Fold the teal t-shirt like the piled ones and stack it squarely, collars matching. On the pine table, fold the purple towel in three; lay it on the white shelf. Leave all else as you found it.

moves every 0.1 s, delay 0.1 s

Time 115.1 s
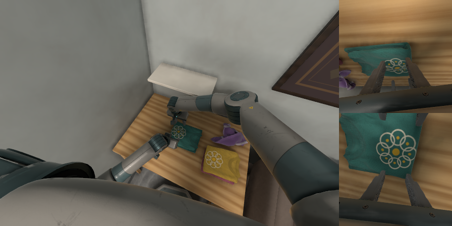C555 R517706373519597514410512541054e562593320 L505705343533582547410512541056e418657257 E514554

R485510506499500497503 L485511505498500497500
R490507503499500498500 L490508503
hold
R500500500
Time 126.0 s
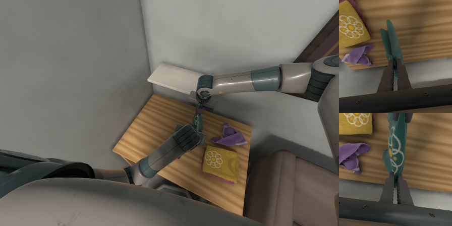C555 R541660362508598519409500542008e605558317 L528658331523583551409500542009e453657271 E514554

hold
hold
hold
hold
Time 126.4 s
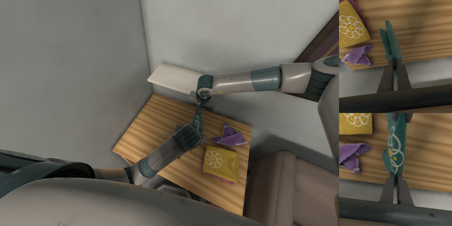C555 R541660362508598519409500542008e605558317 L528658331523583551409500542009e453657271 E514554

hold
hold
hold
hold
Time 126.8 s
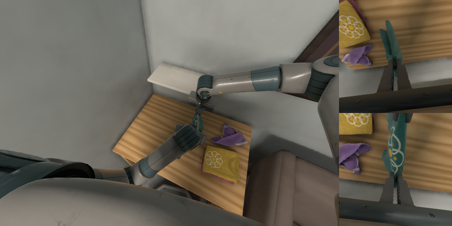C555 R541660362508598519409500542008e605558317 L528658331523583551409500542009e453657271 E514554

hold
B500500499
B499500496
B497500491
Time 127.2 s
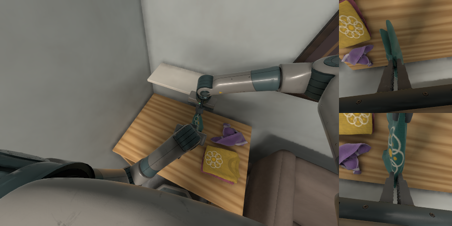C555 R541660362509598519409500542008e605558316 L528658331523583551409500542009e453657271 E514554

B496499487
B495499486
B495499487
B496500488
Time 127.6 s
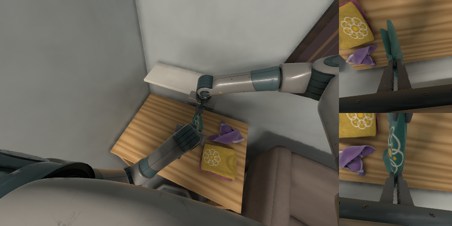C555 R541659361509598519409500542008e605558316 L528658331523583551409500541009e453657270 E514554

B498500491
hold
hold
hold
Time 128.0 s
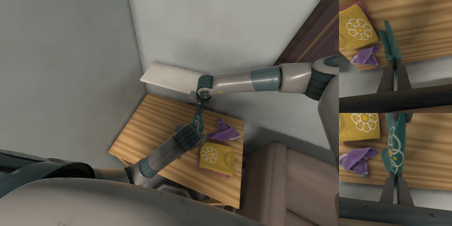C555 R541660362508598519409500542008e605558317 L528658331523583551409500541009e453657271 E514554

hold
L499499498
hold
hold
